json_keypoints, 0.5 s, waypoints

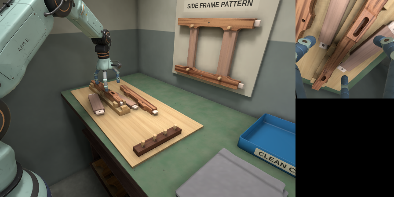R 499 315 122, 3 2 -100, -99 13 -3, 120, tips 0 -68 146, 59 34 147, -59 34 147. Base. Camera 24 -461 467, 64 62 -45, 69 -72 -1
{"arm": {"points": [495.6, 312.6, 242.3, 568.6, 306.2, 124.2, 429.7, 324.7, 120.5], "thumb": [0.0, -68.3, 146.5], "index": [59.1, 33.9, 146.7], "middle": [-58.7, 33.8, 146.7]}, "base": [0.0, 0.0, 0.000]}

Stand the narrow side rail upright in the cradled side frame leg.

{"arm": {"points": [565.8, 378.8, 246.2, 655.9, 379.2, 140.3, 522.6, 417.7, 119.9], "thumb": [0.0, -68.1, 146.2], "index": [58.9, 33.8, 146.1], "middle": [-58.4, 34.2, 146.6]}, "base": [0.0, 0.2, 0.000]}
